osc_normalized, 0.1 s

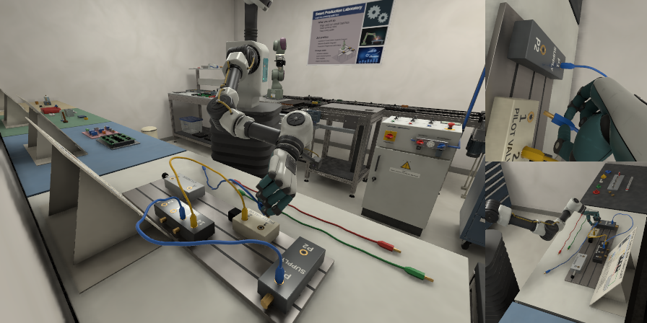R 289 -763 99, -58 -39 -72, 55 -83 0, 1, tips 19 35 106, 18 57 108, 6 45 62, -10 44 55, -22 42 50. Base. Camera 409 -1165 385, -34 86 -38, 93 37 0

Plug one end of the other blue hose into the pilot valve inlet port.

[0.000, 0.000, 0.000, 0.000, 0.000, 0.000, 1.00, 0.000, 0.000, 0.000, 0.000, 0.000, 0.000, 0.000, 0.000, 0.000, 0.000, 0.000, 0.000, 0.000, 0.000, 0.000, 0.000, 0.000, 0.000]
